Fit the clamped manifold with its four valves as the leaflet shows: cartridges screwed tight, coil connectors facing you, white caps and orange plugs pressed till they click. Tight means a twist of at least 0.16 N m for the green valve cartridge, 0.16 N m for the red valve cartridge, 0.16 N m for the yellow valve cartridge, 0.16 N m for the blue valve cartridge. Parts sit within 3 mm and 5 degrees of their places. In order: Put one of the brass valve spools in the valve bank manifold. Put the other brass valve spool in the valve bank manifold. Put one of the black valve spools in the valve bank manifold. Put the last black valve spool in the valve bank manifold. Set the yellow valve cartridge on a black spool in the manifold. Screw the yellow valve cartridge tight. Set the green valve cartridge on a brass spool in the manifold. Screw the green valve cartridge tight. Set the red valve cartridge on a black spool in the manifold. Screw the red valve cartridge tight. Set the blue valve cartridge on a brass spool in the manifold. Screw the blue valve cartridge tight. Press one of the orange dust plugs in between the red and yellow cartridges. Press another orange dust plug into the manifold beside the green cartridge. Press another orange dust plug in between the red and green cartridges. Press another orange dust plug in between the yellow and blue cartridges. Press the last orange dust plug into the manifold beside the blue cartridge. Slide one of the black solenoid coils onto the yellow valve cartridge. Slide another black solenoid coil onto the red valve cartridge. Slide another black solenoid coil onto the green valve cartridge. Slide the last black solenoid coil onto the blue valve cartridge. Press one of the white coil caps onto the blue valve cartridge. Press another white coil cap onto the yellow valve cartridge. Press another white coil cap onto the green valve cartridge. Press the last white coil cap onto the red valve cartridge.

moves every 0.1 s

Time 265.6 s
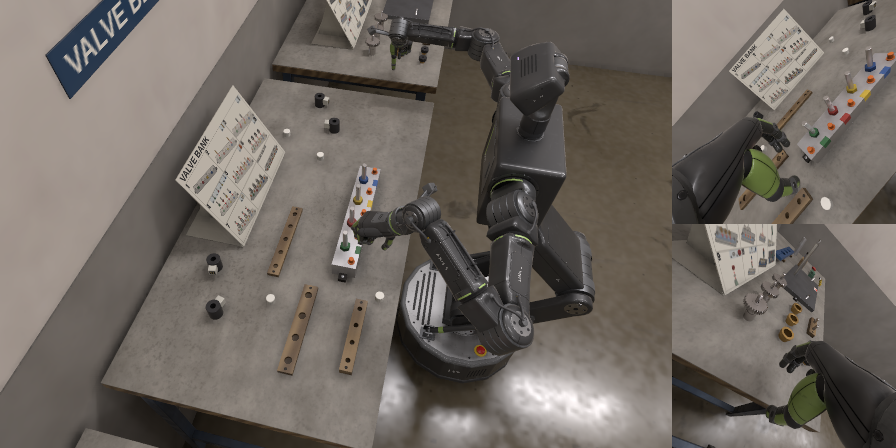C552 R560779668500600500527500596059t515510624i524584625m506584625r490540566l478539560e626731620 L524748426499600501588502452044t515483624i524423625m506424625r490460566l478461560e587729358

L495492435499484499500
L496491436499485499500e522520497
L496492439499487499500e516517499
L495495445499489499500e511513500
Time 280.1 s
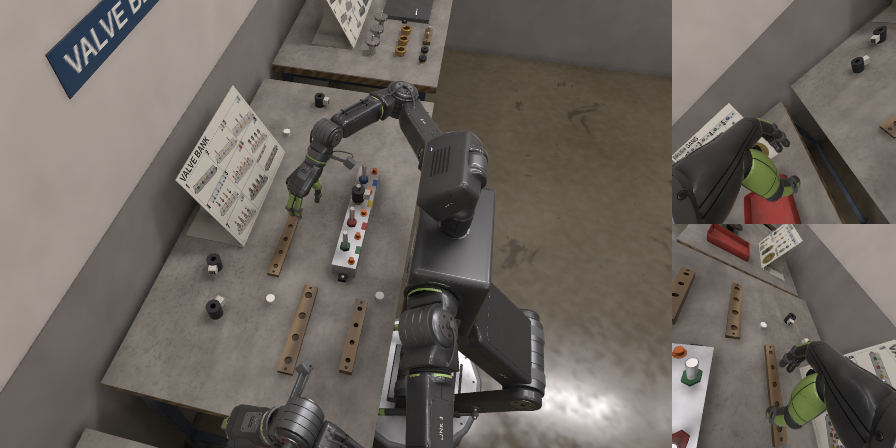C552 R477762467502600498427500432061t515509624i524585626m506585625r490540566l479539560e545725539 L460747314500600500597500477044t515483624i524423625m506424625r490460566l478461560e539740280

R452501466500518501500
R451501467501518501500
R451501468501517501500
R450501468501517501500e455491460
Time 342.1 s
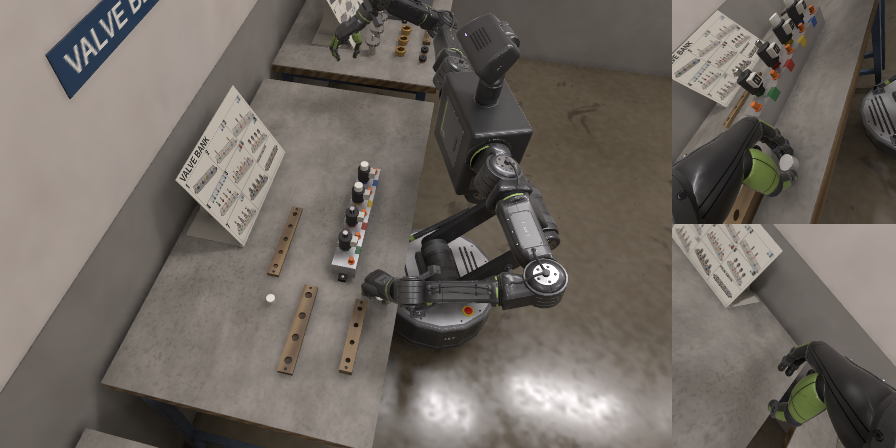C552 R510746628500600500401500488044t515517624i524577625m506577625r490541566l478539560e597734654 L530797416498600502560503420020t515474625i524439626m507440626r490460566l479461560e615732387

Lt502481495i499510497m499505497r500500497l501500497
Lt502481495m500506497l501499497
Lt502483495i498510497r500500497
Lr500500497l501500497
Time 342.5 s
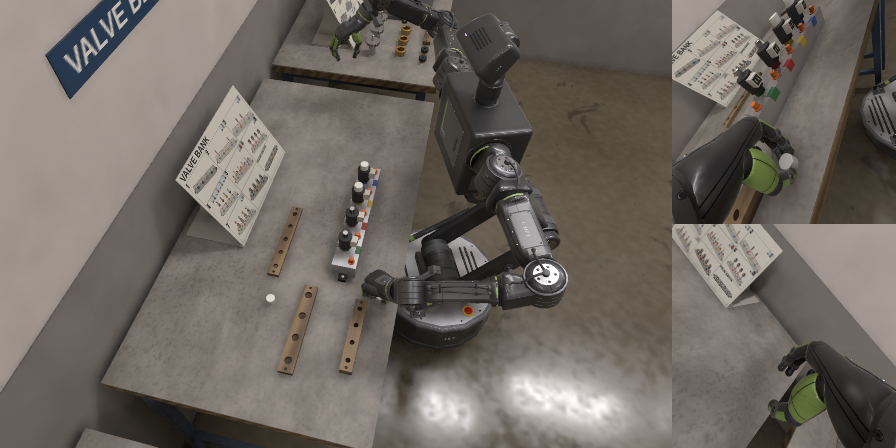C552 R510746628500600500401500488044t515517624i524577625m506577625r490541566l478539560e597734654 L530797416498600502560503420016t515471624i525440626m507440625r490460563l479460557e615732387

L500498501m499506497l500500498
L499489502i498511496r500500497l500500498
L496478506r500500497l500500498
L488468517
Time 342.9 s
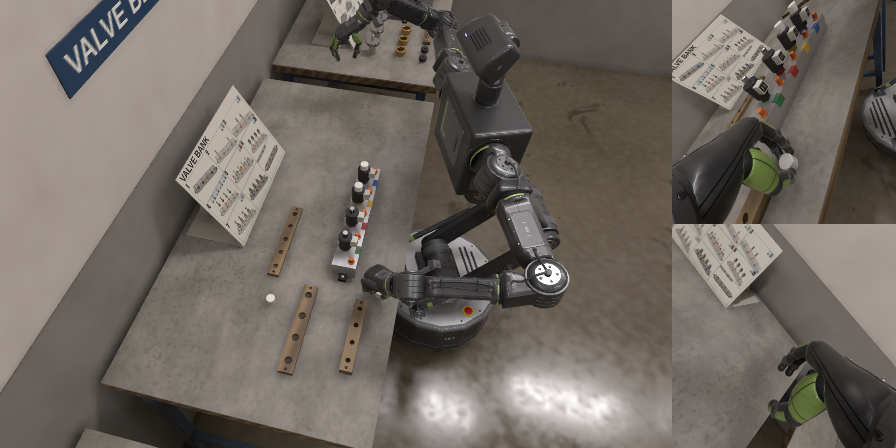C552 R510746628500600500401500488044t515517624i524577625m506577625r490541566l478539560e597734654 L529791418498600502560503420016t515471624i525440626m506440624r490460559l479460554e616732387

L480461528m500506498r500499498l500499498
L476459534
L475459536e468485500
L475459537t502482495i497511496m500507497r500499499l500499499e465480502
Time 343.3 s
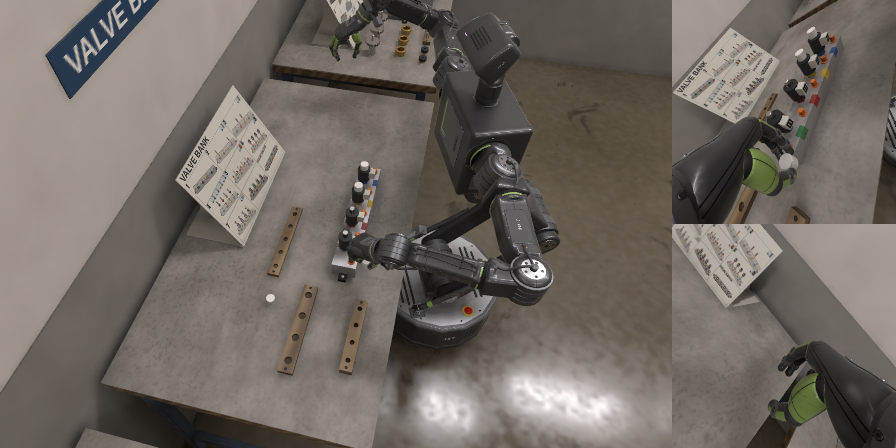C552 R510746628500600500401500488044t515517624i524577625m506577625r490541566l478539560e597734654 L519773433498600502560503420016t515471624i525440626m506440625r490459558l478459552e604728387

L475460537e464477504
L475470537t503481494i497512496l500499499
L475480537r499499499
L481495527
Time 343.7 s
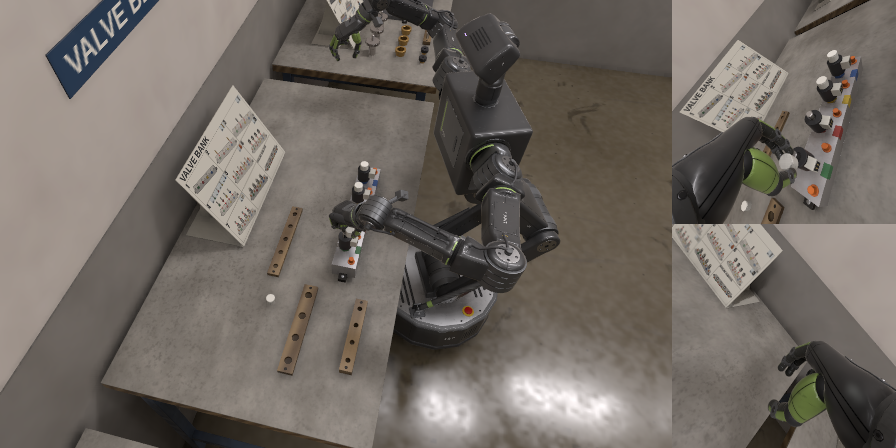C552 R510746628500600500401500488044t515517624i524577625m506577625r490541566l478539560e597734654 L508762449499600502560502420016t515471624i524440626m506440625r490458556l478458551e588718390

L490506514t503480494m500508497r500499499
L497506505t503479493i497514495r500499499
L500502501
hold
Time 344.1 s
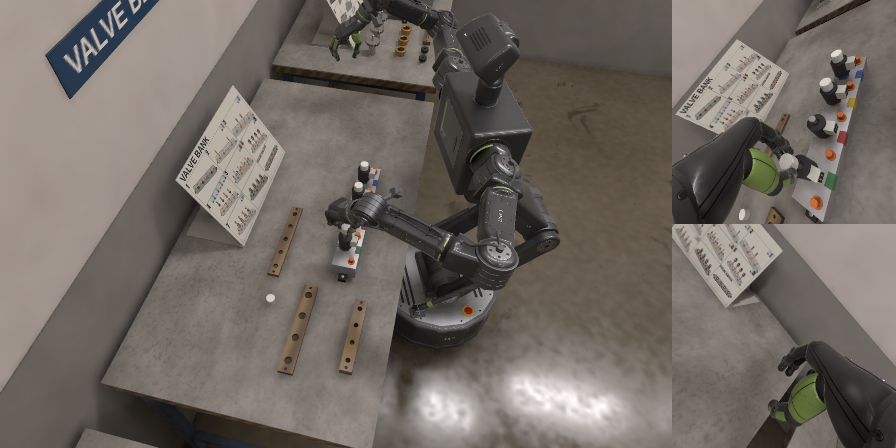C552 R510746628500600500401500488044t515517624i524577625m506577625r490541566l478539560e597734654 L507764451498600502560503420016t515471624i524440626m507441625r490457556l478458551e584717391

Lt502482495i498512496m499506497
Lt502484495i498511496
L501501500
L501503500m500505498
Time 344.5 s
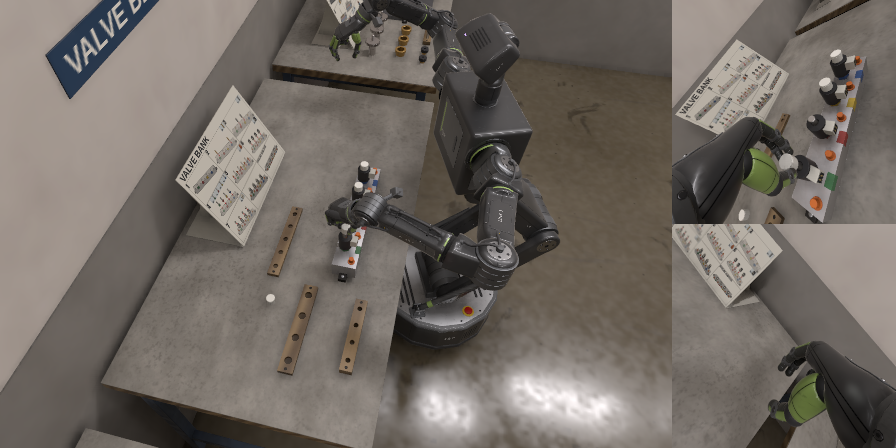C552 R510746628500600500401500488044t515517624i524577625m506577625r490541566l478539560e597734654 L507764452498600502560503420016t515471624i523440626m506441625r490457556l478458551e584717391

L501503500
hold
L499502500
L498504500
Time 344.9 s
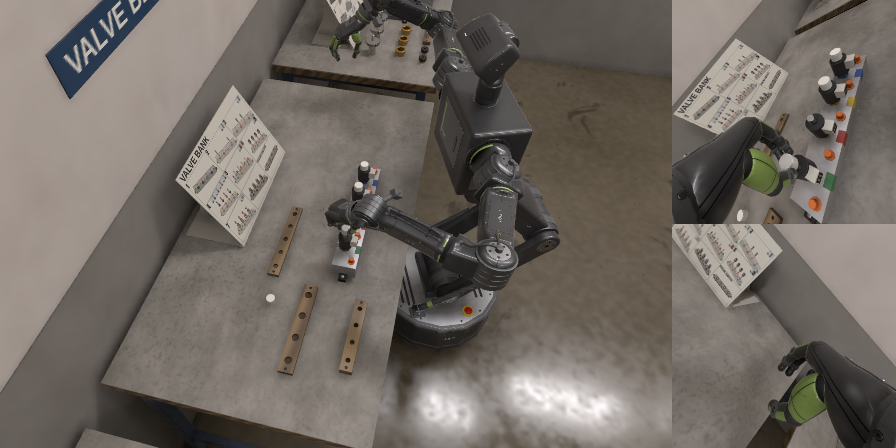C552 R510746628500600500401500488044t515517624i524577625m506577625r490541566l478539560e597734654 L507766452498600502560503420016t515471624i523440626m506441625r490457556l478458551e584718391

L499505500
L500505499
L501505499
L501505499
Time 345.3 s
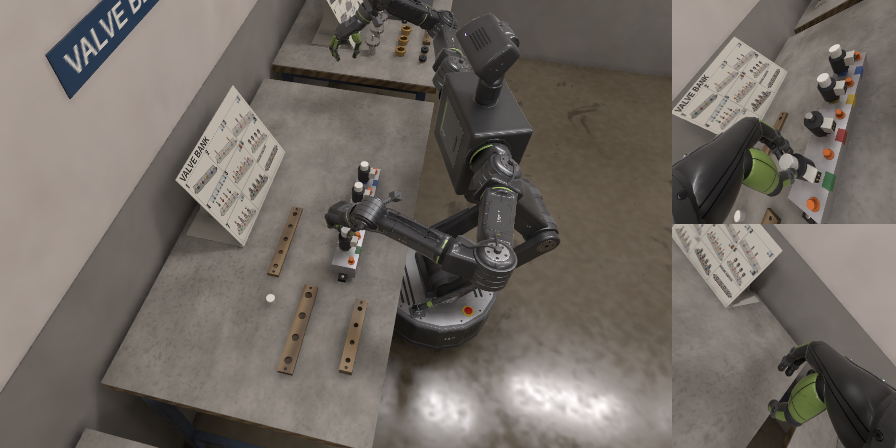C552 R510746628500600500401500488044t515517624i524577625m506577625r490541566l478539560e597734654 L507768452498600502560503420016t515472624i523440626m506441625r490457556l478458551e583718391

L501505499
L500505500
L500505500
L501505499
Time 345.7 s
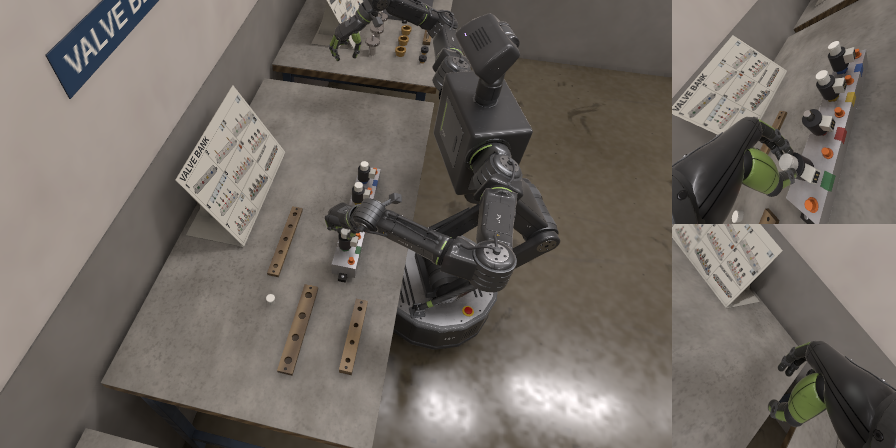C552 R510746628500600500401500488044t515517624i524577625m506577625r490541566l478539560e597734654 L506770452498600502560503420016t515472624i523440626m506441625r490457556l478458551e583719391

L501507499t501481494i499512496m500506497
Lt502479494i498513496m500507497
Lt502477492i498514495m500508497
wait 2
Lt501488497i498507498m500504498
L501504499t500501500i499500500m500501500
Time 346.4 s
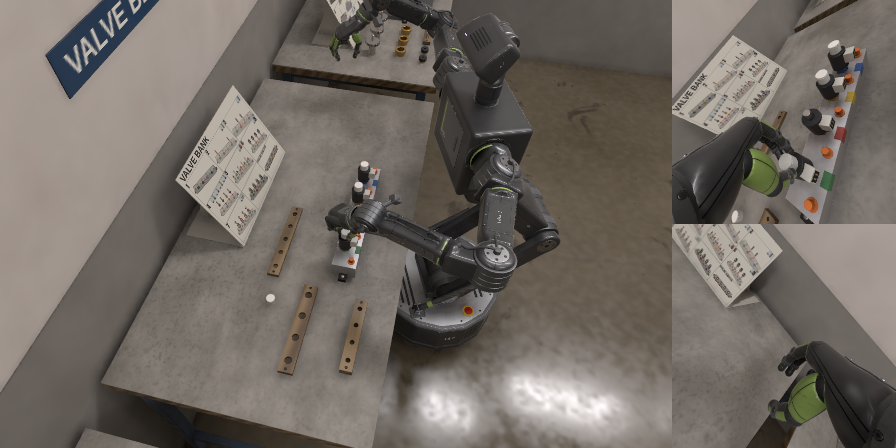C552 R510746628500600500401500488044t515517624i524577625m506577625r490541566l478539560e597734654 L507770452497600502560503420016t515472624i524441626m506441624r490457556l478458551e584719390

Lt500502500i499498500m500498500
Lt500504500i500496500m500496500
L501502499t500509500i500487499m500488500r500501502l500501501
L501499499t501513500i500484499m500484500r500503503l500500503
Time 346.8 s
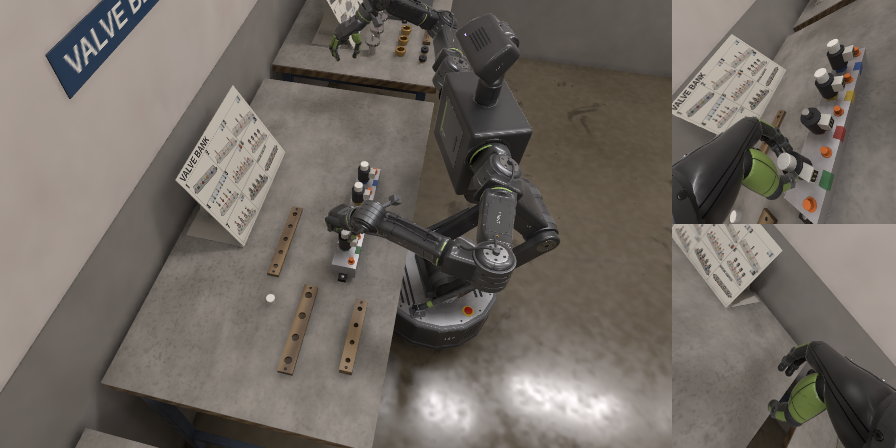C552 R510746628500600500401500488044t515517624i524577625m506577625r490541566l478539560e597734654 L507771452498600502560503420031t514479624i524432625m506433625r490458557l478459552e584720390

L500489499t500506500i500484499m500489500r500502506l500501503
L497479497500498500500t500501500i500495500r500501504l501502506e501490501
L484477488500491500500i500500501m500500501r500500503
L471481478500485500500i500503501m500500501r500500502l500500503
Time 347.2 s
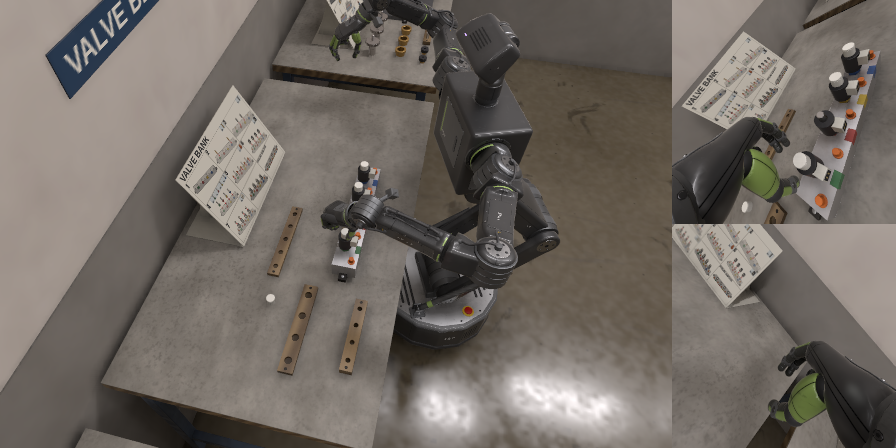C552 R510746628500600500401500488044t515517624i524577625m506577625r490541566l478539560e597734654 L502763448498600502567503426043t515482624i524423625m506425625r490460562l478461558e583717391

L463495472501480500500r500500502l500500502
L460509470501477500500r500500502
L460518470500475500500r500500502
L461521471499475501500r500500502e482496508
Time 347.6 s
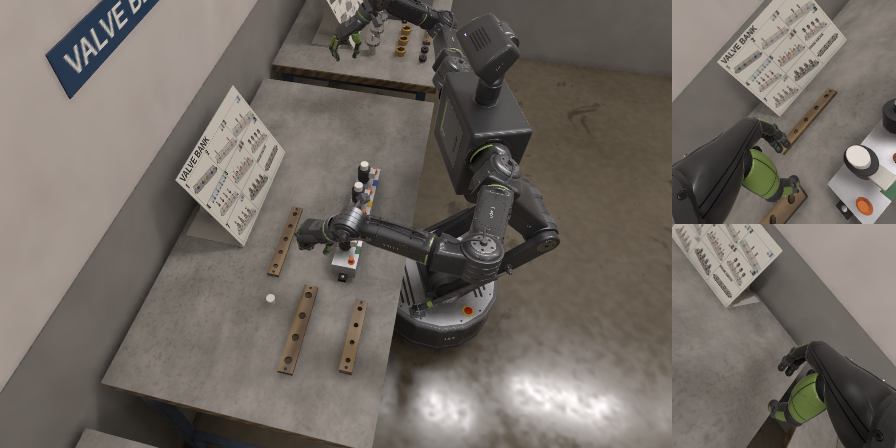C552 R510746628500600500401500488044t515517624i524577625m506577625r490541566l478539560e597734654 L485768436498600502588503453042t515482624i524425626m506425626r490460564l478461559e577716393

L462522472499475501500r500500502
L462520472500474501500
L462522472500475501500
L462523471500476501500
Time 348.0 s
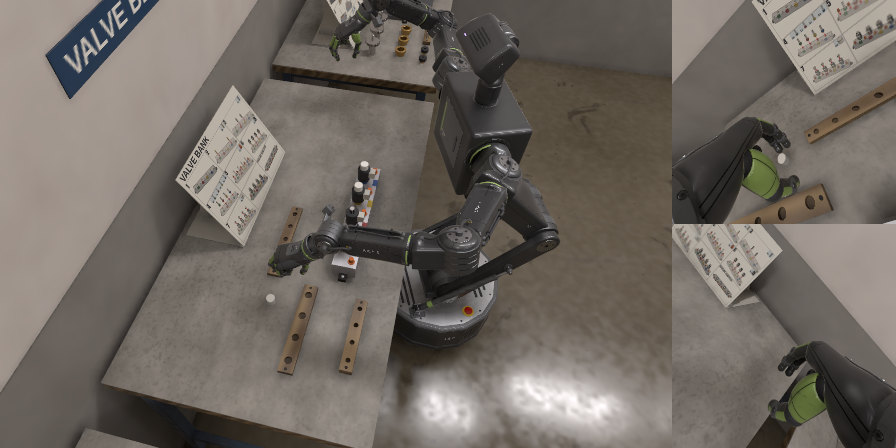C552 R510746628500600500401500488044t515517624i524577625m506577625r490541566l478539560e597734654 L468777423498600501599503488042t515482624i524425626m506425626r490460566l478461559e566715398

L463523472500479500500e469504520
L467522476499483500500
L478519483499488501500
L489516491499494501500
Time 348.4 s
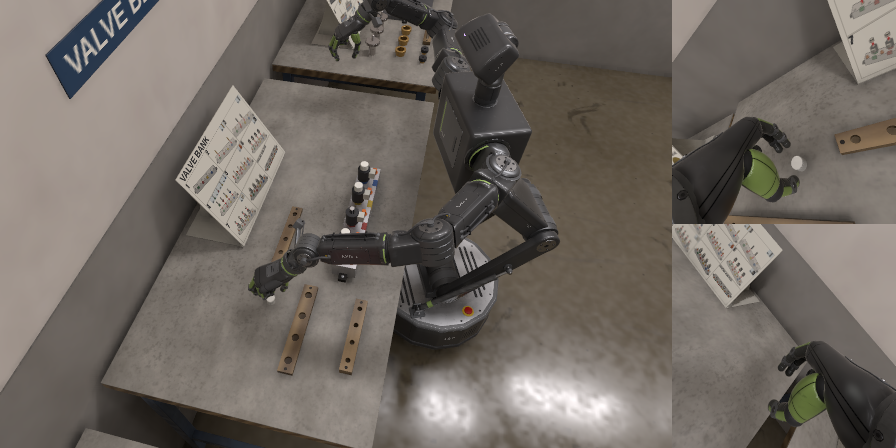C552 R510746628500600500401500488044t515517624i524577625m506577625r490541566l478539560e597734654 L456786414498600500599502511042t515482624i524425626m506425626r490460566l478461559e555719406

L496509495499497501500
L500502498500499501500
hold
L501499500
L501500500t500496501i500506500m500505500
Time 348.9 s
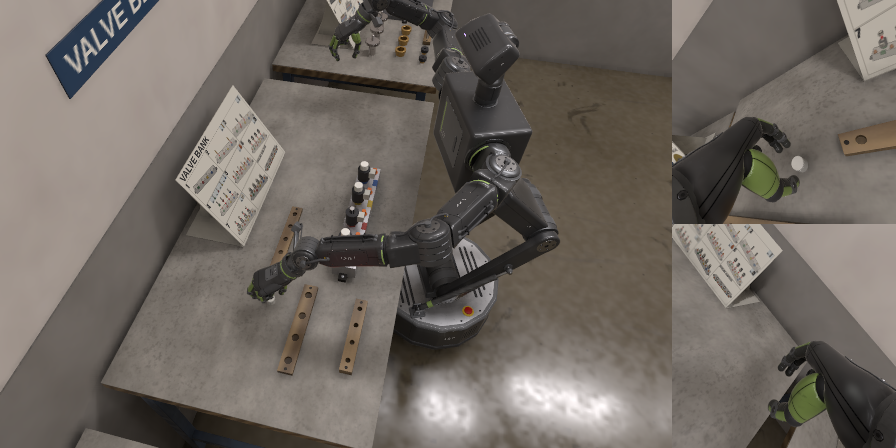C552 R510746628500600500401500488044t515517624i524577625m506577625r490541566l478539560e597734654 L455788414497600500599503512042t515482624i524425626m506425626r490460566l478461559e553720407

L500504501
L500509501t500495500i500506500m500506500
L500514501t500494500i500506500m500506500
L500518501t500494500i500506500m500506500
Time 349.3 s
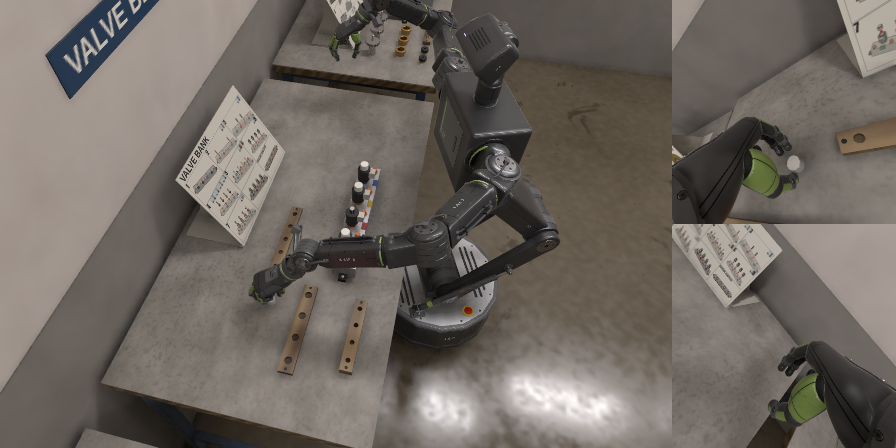C552 R510746628500600500401500488044t515517624i524577625m506577625r490541566l478539560e597734654 L455792414497600500599503512030t515477625i524432626m506432626r490460566l478461559e552722408

L500515501t500495500i500506500m500506500
L500510500t500494500i500507500m500506500
Lt500494500i500506500m500506500
Lt500499499i499507499m500501499
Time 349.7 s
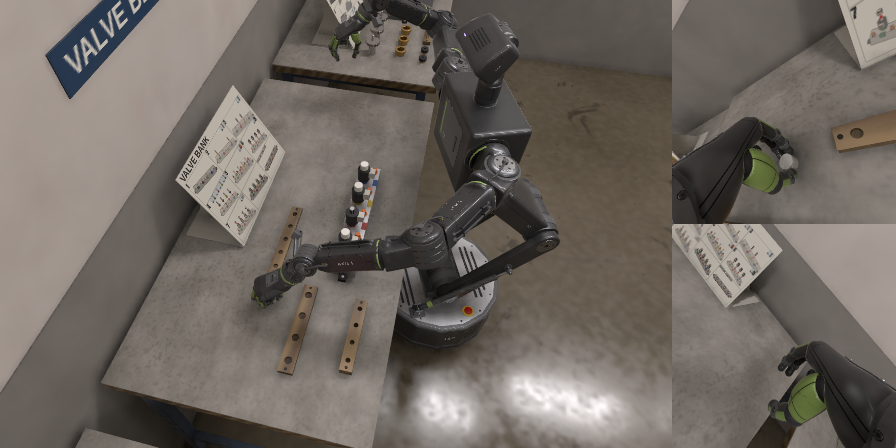C552 R510746628500600500401500488044t515517624i524577625m506577625r490541566l478539560e597734654 L454797415497600500599503512018t515472625i524439626m506438626r490460566l478461559e551724408

Lt501491497i499505498m500504498r500500499
Lt502482494i498507497m500508496r500500497l501500498
Lt502477493i498508496m500509496
Lt502483495i498507497m500507497r500500497l501499497
